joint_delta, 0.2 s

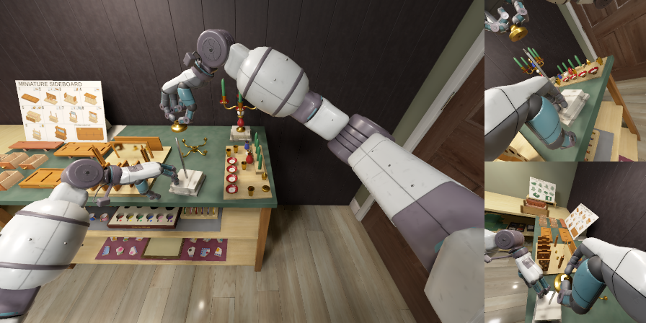R joints 100 37 -52 95 80 -76 19, 792 -62 288, -14 23 -96, 81 59 3, 6, tips 25 39 134, 27 74 136, 9 55 79. L joints 66 28 -31 94 78 -67 -40, 769 41 44, 11 -31 -94, -30 90 -33, 61, tips 22 -17 153, 30 -99 155, 6 -99 155. Torso joints 422. Base. Head -24 40. Camera 219 -34 565, 70 -32 -64, -41 -91 0

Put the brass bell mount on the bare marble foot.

R492488496494488514501494t501507497i501493497m500500500 L501499497497497498502499t500501500i500500500m499502500 B500500500
